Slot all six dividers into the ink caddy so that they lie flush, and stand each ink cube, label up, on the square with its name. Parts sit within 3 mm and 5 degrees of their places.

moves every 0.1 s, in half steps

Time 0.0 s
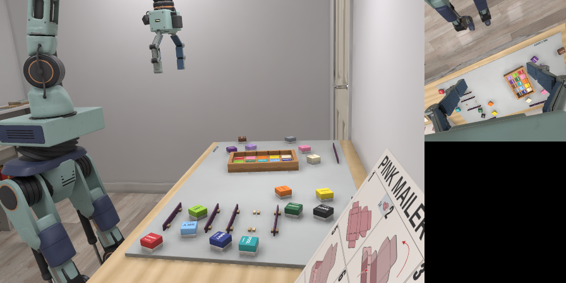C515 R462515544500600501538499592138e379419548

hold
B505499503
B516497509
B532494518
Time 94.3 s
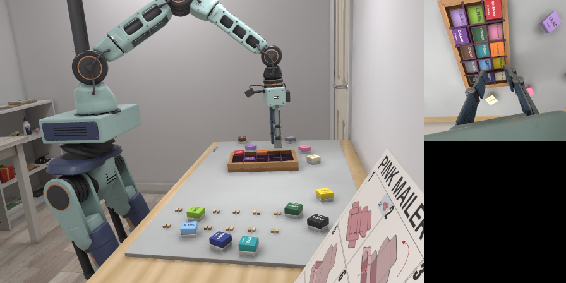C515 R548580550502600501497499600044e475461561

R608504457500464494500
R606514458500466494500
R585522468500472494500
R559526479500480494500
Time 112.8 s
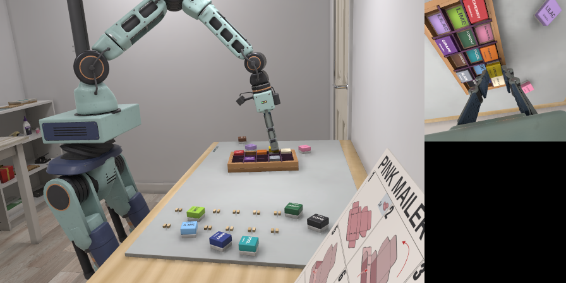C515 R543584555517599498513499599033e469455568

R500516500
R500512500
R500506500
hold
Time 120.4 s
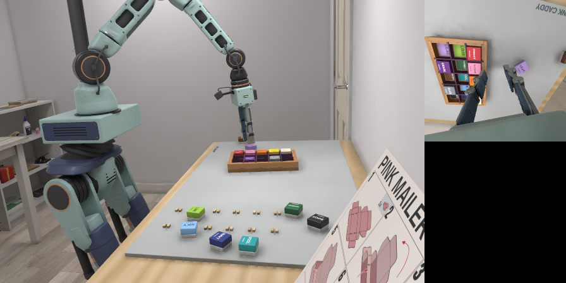C515 R522580574509600502473500596044e458445571

R497498616500418504500
R497500618500416502500
R497500620502416500500
R495502618504418500500
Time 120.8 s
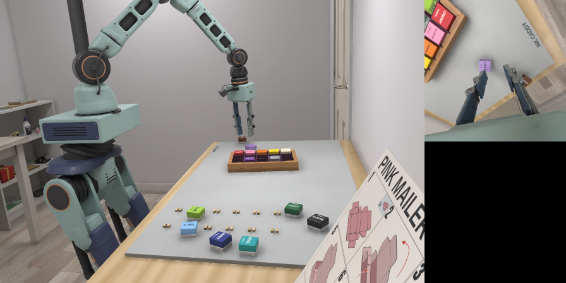C515 R522580600505600507421500561044e459448575

R497504616504418500500
R497510608506424498500
R498518594506434498500e519534521
R499524566504454498500
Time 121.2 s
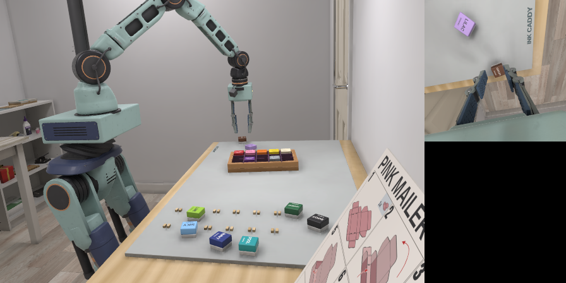C515 R521582620501599511401499515044e464455579

R498522540504472498500
R499512514
hold
hold
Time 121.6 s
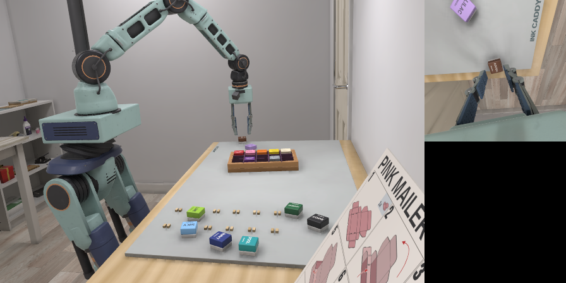C515 R521585625500599512400500503044e465458581

R500500500
R498504500
R496514498
R494522496498502500500
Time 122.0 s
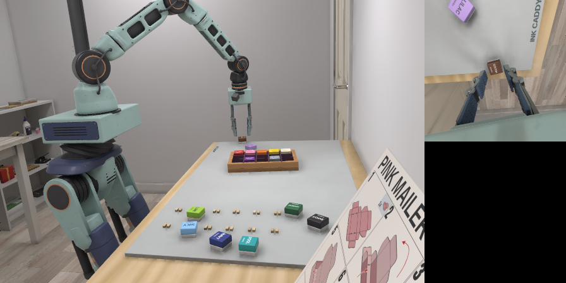C515 R520587625500599512400500503044e466458581

R496522496
R498516500
R500510500
R500504500500500500482
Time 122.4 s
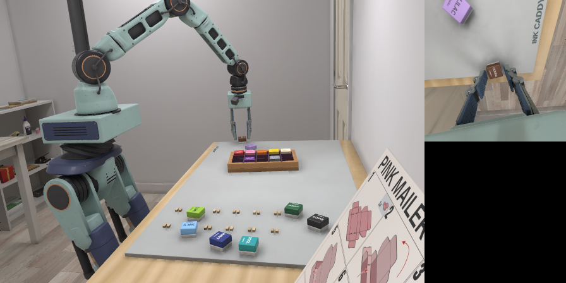C515 R520590625500599512400500504044e466460582

R500502500
hold
hold
hold
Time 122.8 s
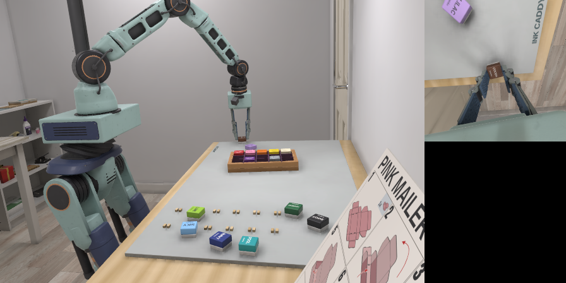C515 R520590625500599512400500504033e467460582

hold
R500494498500500500492
R500482498
R500468490500506500500
R503454468498518500500
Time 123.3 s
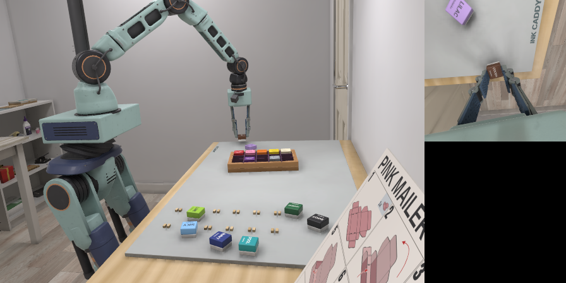C515 R520586624500599512400500506033e465458581

R507450440498532502500
R510458412498546502500
R513472390496558502500
R513486382496562502500
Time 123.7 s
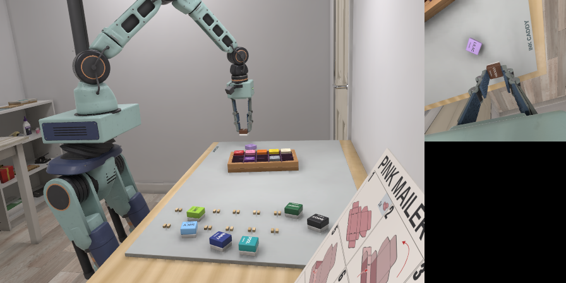C515 R522577606503600509408500539033e461448574

R513496382496564502500
R513500378498566500500
R513500378498564500500e497490478
R513498378498564500500
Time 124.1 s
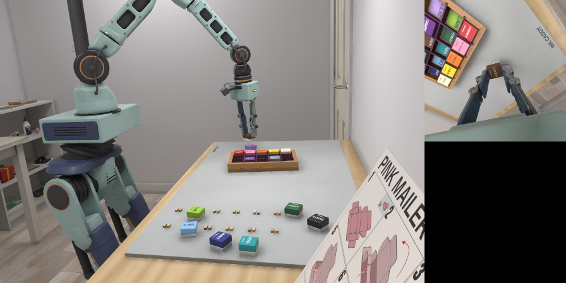C515 R525577579506600505437500578033e460445567

R513500382498564498500
R515500381498564496500
R513502380500564496500
R511504388500560496500
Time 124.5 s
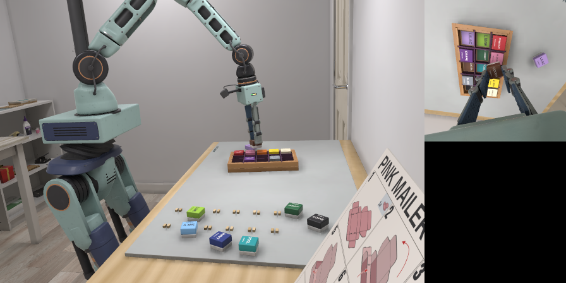C515 R528577553510599501482500598033e461444561

R510506402500552496500
R507508426500538498500
R506510454500524498500
R503506480498512498500
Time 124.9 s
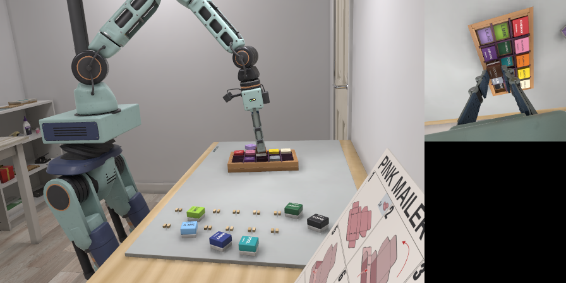C515 R530578537512599499511500599033e464446556

hold
hold
hold
R502508500502498502500
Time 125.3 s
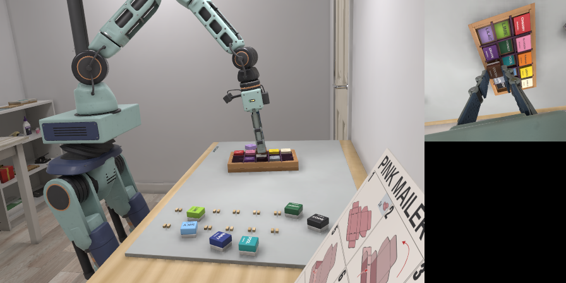C515 R530579536512599498514500599033e464446557

R504514502
R504518502502500502500
R500518500
R500520500
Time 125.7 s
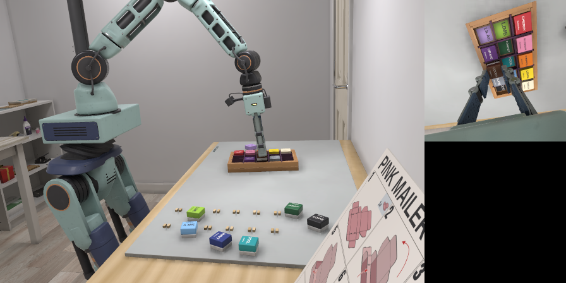C515 R530582536511599499513499599033e466449555

R500520500
R500516500500500498500
R500512500
R500508500
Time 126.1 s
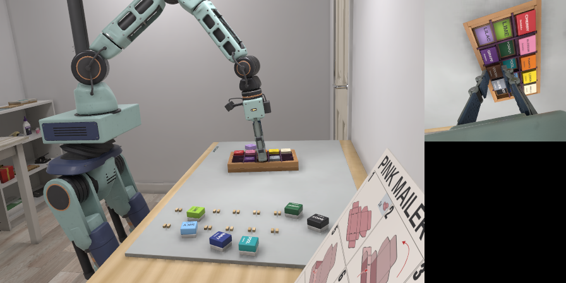C515 R530586536511599499513499599033e468451555

hold
R500500500
hold
R500500500500500500510
R500500500500500500508
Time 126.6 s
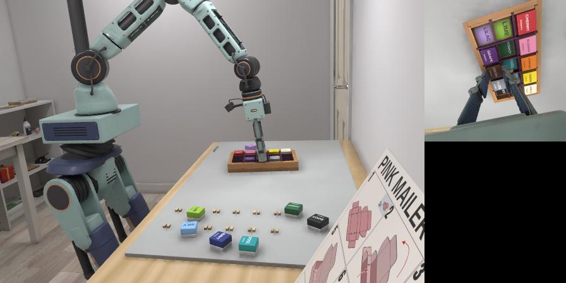C515 R530586536512599499513499599033e468451555

hold
hold
R500500500500500500503
R500492500
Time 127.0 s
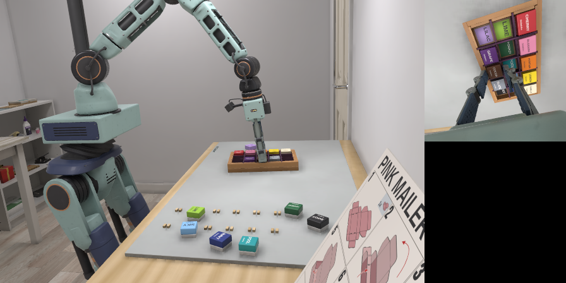C515 R530586536512599499513499599041e468451555

R500482500
R500468500e485486511
R500462500
R500476502
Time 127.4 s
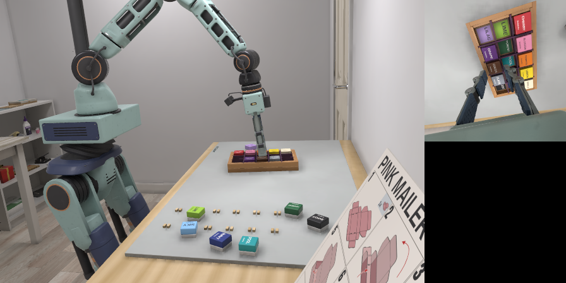C515 R531580536512599499513499599044e465448556

hold
hold
hold
hold
B500498500
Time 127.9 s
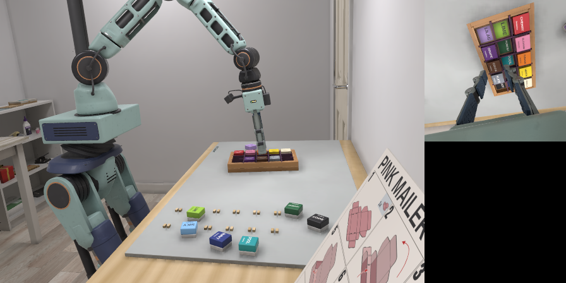C515 R530580536512599499513499599044e465447557

B500495500
B500490500
B500484500
B500478500
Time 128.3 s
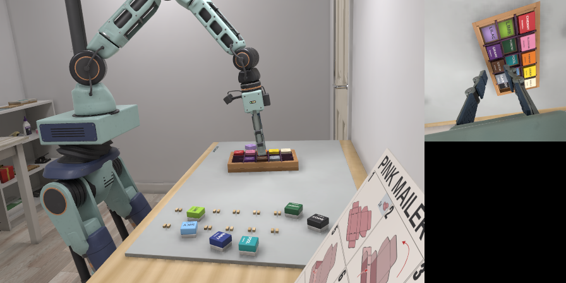C515 R530580533512599499513499599044e464447553

B500474500
B500471500
B500468501
B500466501
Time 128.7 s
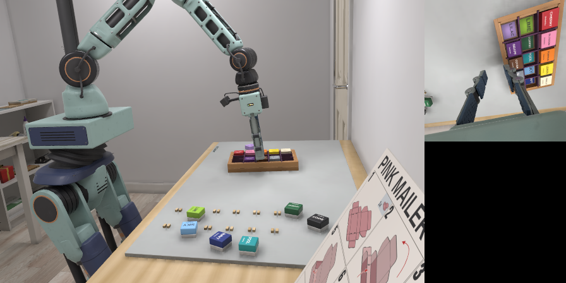C515 R526580520512599499513499599044e461447540

B500464500
B500464500
B500465500
B500467500
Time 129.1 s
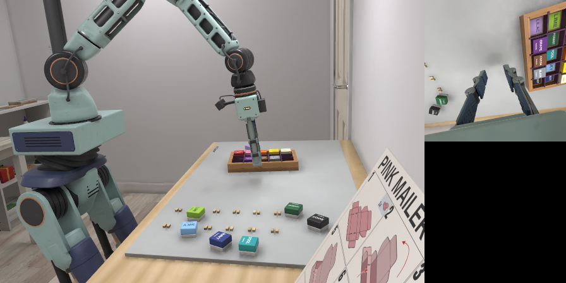C515 R522580505512599499513499599044e457447525

R500500500 B500470500
B500473501
B500477501
B500481500
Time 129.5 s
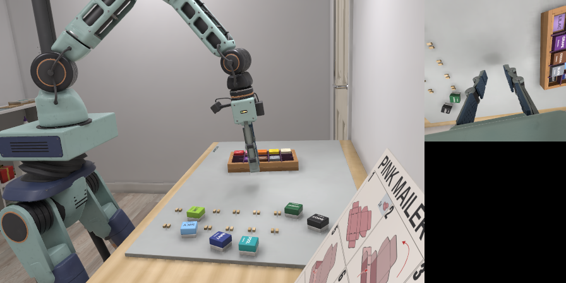C515 R519580493512599499513499599044e454447513

B500486500
B500492500
hold
hold
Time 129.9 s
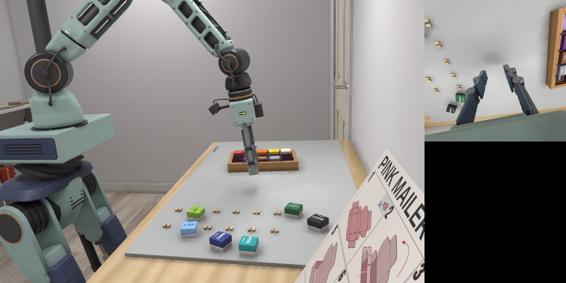C515 R518580489512599499513499599044e453447509

hold
hold
R500500496
R497498478500502500500
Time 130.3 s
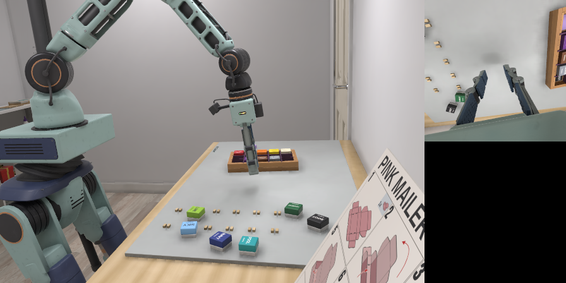C515 R518580489512599499513499599044e453447509

R492496456500504502500
R487496425502506504500
R484500401502506504500
R481500383502508504500
